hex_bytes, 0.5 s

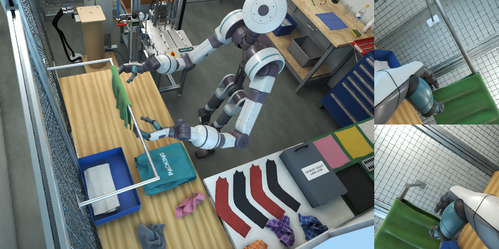R -148 1249 1106, -22 -4 -97, -97 7 21, 41, tips 21 27 153, 30 88 154, 6 89 154. L -24 1254 811, -84 -4 54, 54 -8 83, 40, tips 21 -27 153, 30 -88 155, 6 -88 155. Base. Camera 1669, 16 82 55, 98 -19 0

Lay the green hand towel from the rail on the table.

80A8B691E800800800A8980080080080080080080080080084F7308588187F3816AA3800800800800800800800800800800800800
